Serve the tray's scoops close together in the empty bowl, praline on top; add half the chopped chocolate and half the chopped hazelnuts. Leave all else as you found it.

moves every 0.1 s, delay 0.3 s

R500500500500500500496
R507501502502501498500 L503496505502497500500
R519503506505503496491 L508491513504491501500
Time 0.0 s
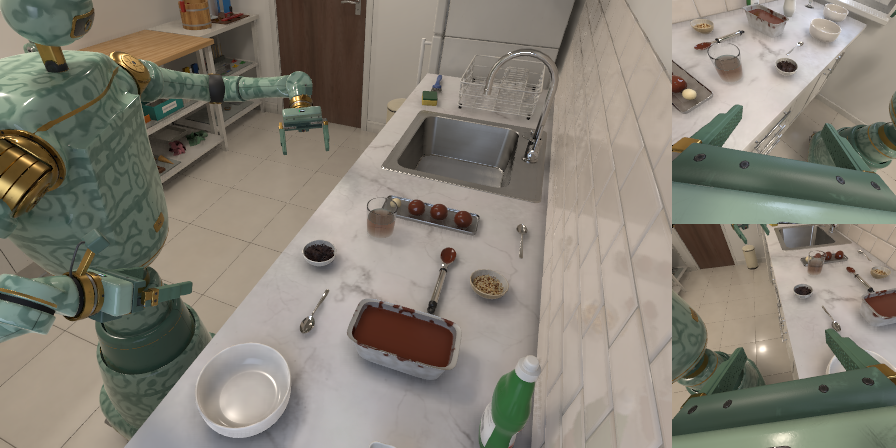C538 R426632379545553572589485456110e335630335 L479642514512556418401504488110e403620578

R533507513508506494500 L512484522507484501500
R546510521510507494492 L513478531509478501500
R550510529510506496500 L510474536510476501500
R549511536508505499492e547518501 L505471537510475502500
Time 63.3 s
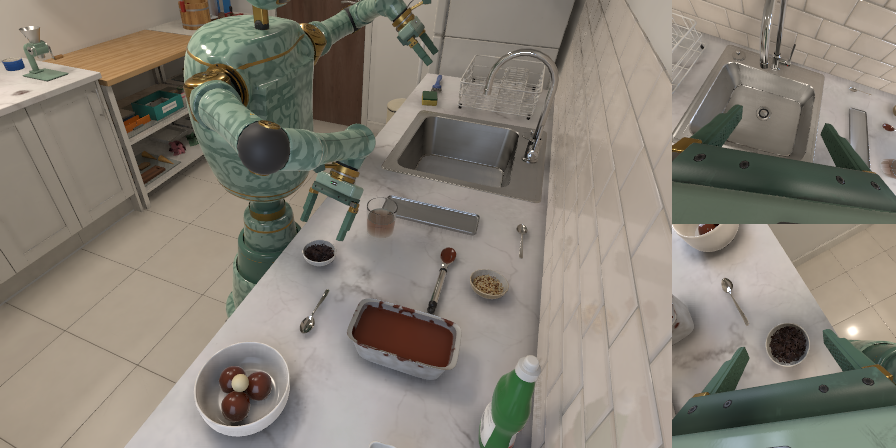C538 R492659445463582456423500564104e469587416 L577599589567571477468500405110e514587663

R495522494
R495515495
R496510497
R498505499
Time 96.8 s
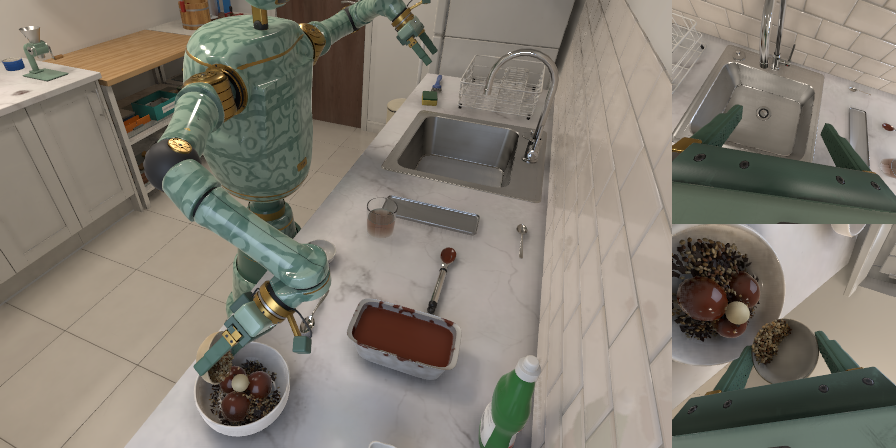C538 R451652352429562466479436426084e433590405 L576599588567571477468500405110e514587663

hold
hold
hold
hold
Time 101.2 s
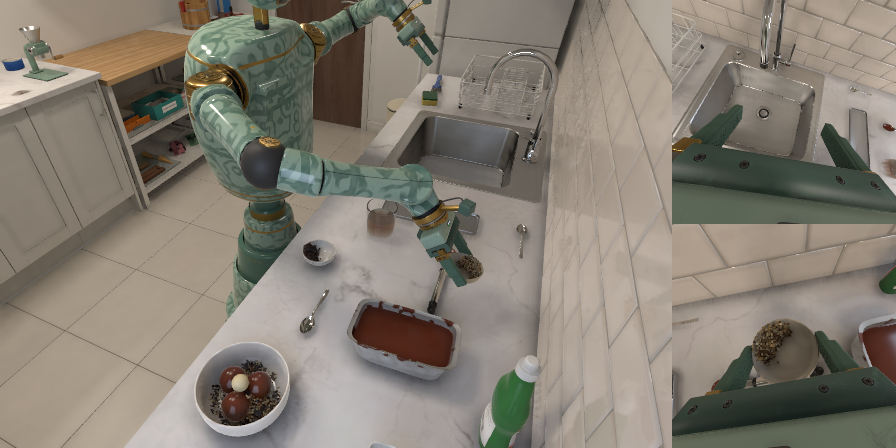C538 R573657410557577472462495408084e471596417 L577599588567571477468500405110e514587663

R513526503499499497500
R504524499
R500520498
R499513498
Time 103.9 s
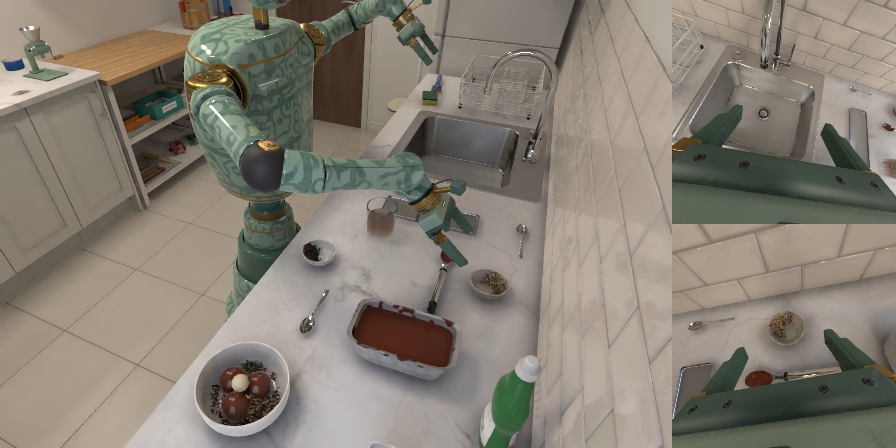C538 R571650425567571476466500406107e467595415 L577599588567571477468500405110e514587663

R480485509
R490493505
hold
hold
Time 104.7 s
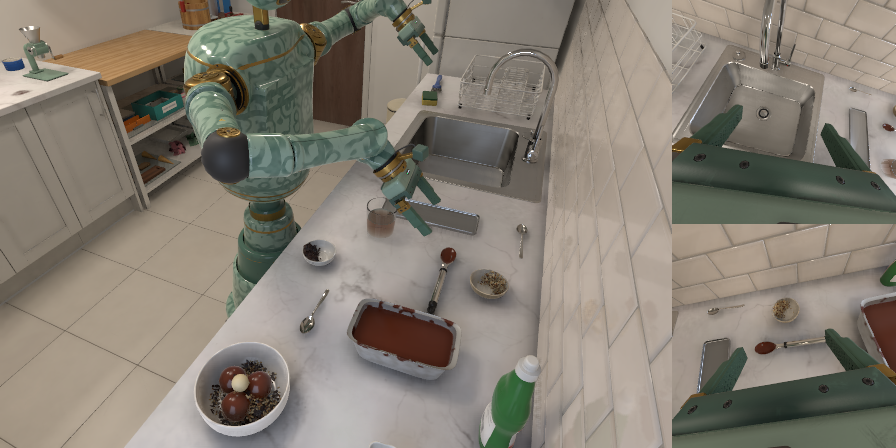C538 R554637432566571476466500406110e455587409 L577599588567571477468500405110e514587663

hold
hold
hold
hold
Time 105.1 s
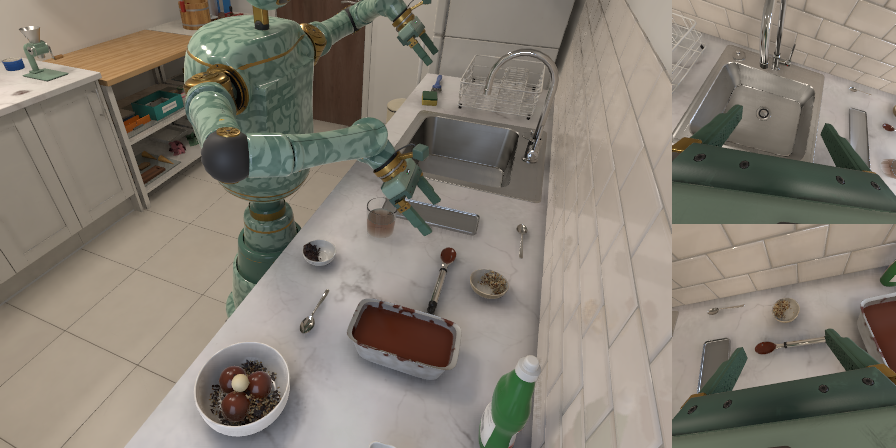C538 R554637432566571476466500406110e455587409 L577599589567571477468500405110e514587663

hold
hold
hold
hold
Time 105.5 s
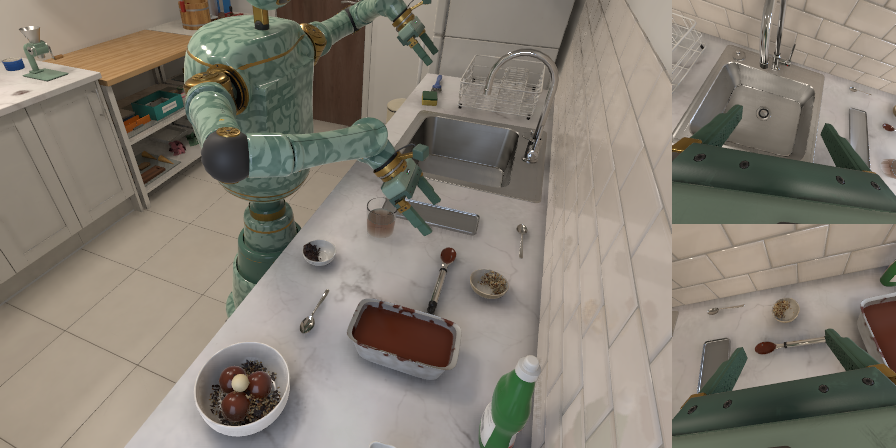C538 R554637432566571476466500406110e455587409 L577599589567571477468500405110e514587663

done
